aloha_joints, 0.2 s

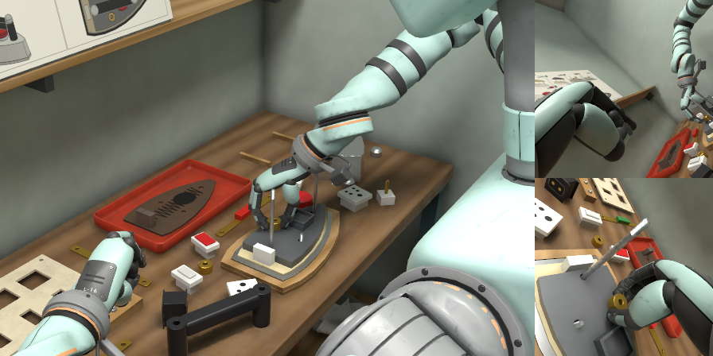R joints 110 78 -117 126 -143 38 -122, 484 -192 43, -1 -1 -100, 87 50 -1, 13, tips 12 25 104, 20 52 105, 5 50 105. L joints 33 79 -35 125 14 24 47, 450 131 166, 33 -78 -53, -20 49 -85, 0, tips 18 -37 67, 15 -39 104, 5 -37 62. Torso joints 173. Base. Camera -43 596 650, 49 -72 -49, -82 -58 3
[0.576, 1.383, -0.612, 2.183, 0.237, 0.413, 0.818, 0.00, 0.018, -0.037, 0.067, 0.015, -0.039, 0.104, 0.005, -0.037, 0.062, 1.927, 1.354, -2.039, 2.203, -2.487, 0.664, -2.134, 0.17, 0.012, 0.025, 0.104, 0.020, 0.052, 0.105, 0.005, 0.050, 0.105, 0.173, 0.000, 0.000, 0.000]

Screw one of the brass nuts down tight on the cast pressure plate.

[0.577, 1.384, -0.611, 2.182, 0.238, 0.414, 0.820, 0.00, 0.018, -0.037, 0.067, 0.015, -0.039, 0.105, 0.005, -0.036, 0.062, 1.891, 1.259, -1.959, 2.274, -2.735, 1.151, -1.724, 0.01, 0.014, 0.037, 0.101, 0.019, 0.047, 0.103, 0.005, 0.044, 0.102, 0.172, 0.000, 0.000, 0.000]
